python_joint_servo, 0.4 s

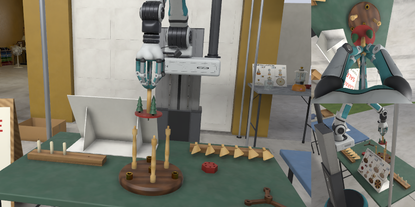R joints 7 23 109 -1 49 53, 555 -63 369, -1 -1 -100, 51 -86 1, 9, tips 0 -13 145, 12 -3 146, 7 10 146, -7 10 146, -12 -4 146. Torso joints 862. Base. Camera 1560 106 529, -97 -14 -22, -15 99 3
arm.servo_j([0.122, 0.395, 1.903, -0.014, 0.847, 0.928])
arm.gripper.move(0.009)
arm.move_thumb(0.000, -0.013, 0.145)
arm.move_index(0.012, -0.003, 0.146)
arm.move_middle(0.007, 0.010, 0.146)
arm.move_ring(-0.007, 0.010, 0.146)
arm.move_little(-0.012, -0.004, 0.146)
torso.move(0.862)
base.move(0.000, 0.000, 0.000)

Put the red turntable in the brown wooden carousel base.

arm.servo_j([0.085, 0.461, 1.902, -0.005, 0.781, 0.948])
arm.gripper.move(0.024)
arm.move_thumb(0.000, 0.013, 0.127)
arm.move_index(-0.023, 0.008, 0.115)
arm.move_middle(-0.014, -0.019, 0.116)
arm.move_ring(0.015, -0.020, 0.115)
arm.move_little(0.023, 0.008, 0.115)
